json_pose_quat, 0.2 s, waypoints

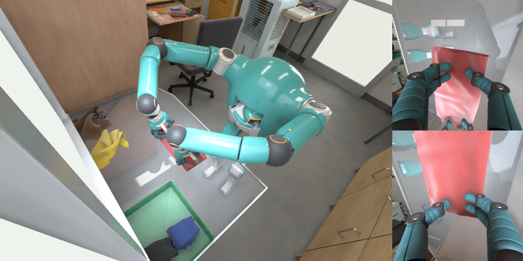R 475 -203 864, -34 2 -94, 94 -7 -34, 26, tips 0 -22 146, 12 21 147, -12 21 146. L 483 -26 865, -35 2 -94, 93 -7 -35, 27, tips 0 23 145, 12 -21 147, -12 -21 147. Base. Camera 814 228 1574, -50 -38 -78, -71 69 12
{"right": {"position": [0.475, -0.203, 0.864], "rotation": [0.126, -0.722, -0.670, 0.119], "gripper": 0.026, "thumb": [0.000, -0.022, 0.146], "index": [0.012, 0.021, 0.147], "middle": [-0.012, 0.021, 0.146]}, "left": {"position": [0.483, -0.026, 0.865], "rotation": [0.129, -0.722, -0.668, 0.122], "gripper": 0.027, "thumb": [0.000, 0.023, 0.145], "index": [0.012, -0.021, 0.147], "middle": [-0.012, -0.021, 0.147]}, "base": [0.000, 0.000, 0.000]}

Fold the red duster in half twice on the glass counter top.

{"right": {"position": [0.477, -0.204, 0.867], "rotation": [0.126, -0.721, -0.670, 0.120], "gripper": 0.031, "index": [0.012, 0.026, 0.148], "middle": [-0.012, 0.025, 0.148]}, "left": {"position": [0.485, -0.026, 0.869], "rotation": [0.128, -0.723, -0.668, 0.122], "gripper": 0.031, "thumb": [0.000, 0.026, 0.146], "index": [0.012, -0.021, 0.146]}}
